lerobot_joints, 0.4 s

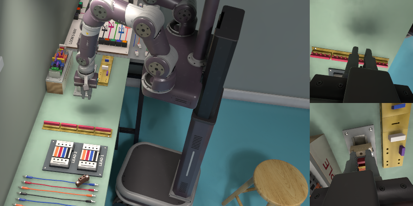R joints -12 68 -2 95 0 18 89, 480 -103 66, 0 0 -100, -98 -22 0, 19. L joints -4 25 47 98 1 10 -75, 372 169 123, 0 0 -100, -98 -21 0, 15. Torso joints 804. Base. Camera -127 1296 1378, 12 -69 -72, -95 -28 11
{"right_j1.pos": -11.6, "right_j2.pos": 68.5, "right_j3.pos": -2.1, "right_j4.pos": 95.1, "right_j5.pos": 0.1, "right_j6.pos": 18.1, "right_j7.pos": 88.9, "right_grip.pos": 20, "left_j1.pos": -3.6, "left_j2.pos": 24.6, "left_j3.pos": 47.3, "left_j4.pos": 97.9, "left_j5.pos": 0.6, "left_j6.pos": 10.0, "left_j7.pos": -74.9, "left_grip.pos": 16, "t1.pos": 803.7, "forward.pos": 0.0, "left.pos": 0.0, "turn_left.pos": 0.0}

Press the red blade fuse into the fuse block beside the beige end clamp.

{"right_j1.pos": -11.5, "right_j2.pos": 68.5, "right_j3.pos": -2.1, "right_j4.pos": 95.0, "right_j5.pos": 0.2, "right_j6.pos": 18.3, "right_j7.pos": 88.7, "right_grip.pos": 36, "left_j1.pos": -3.7, "left_j2.pos": 24.7, "left_j3.pos": 47.3, "left_j4.pos": 97.8, "left_j5.pos": 0.6, "left_j6.pos": 10.0, "left_j7.pos": -74.9, "left_grip.pos": 16, "t1.pos": 803.5, "forward.pos": -0.2, "left.pos": -0.1, "turn_left.pos": 0.0}
